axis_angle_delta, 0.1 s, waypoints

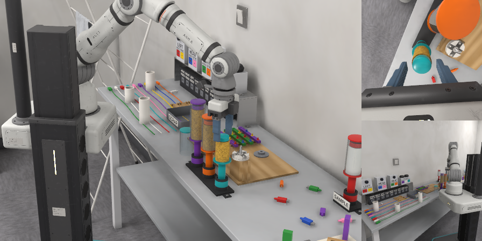R -214 -560 199, 1 0 -100, 90 -44 1, 60. Base. Camera -1940 -693 919, 92 14 -36, 15 -99 0

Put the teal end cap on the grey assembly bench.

position: 0.0 0.0 -0.1; rotation: 0.72 0.68 -0.13 0.1; gripper: 2.9
base: 0.0 0.0 0.0
